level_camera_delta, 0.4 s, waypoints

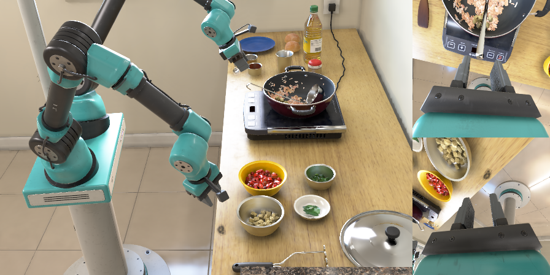R -57 918 1088, 24 94 24, -66 34 -67, 32. L 75 823 1721, 50 87 6, 2 6 -100, 40. Camera 1098, -4 55 83, 100 8 0

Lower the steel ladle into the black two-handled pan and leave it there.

R500500501500500500500 L492496500500500501500
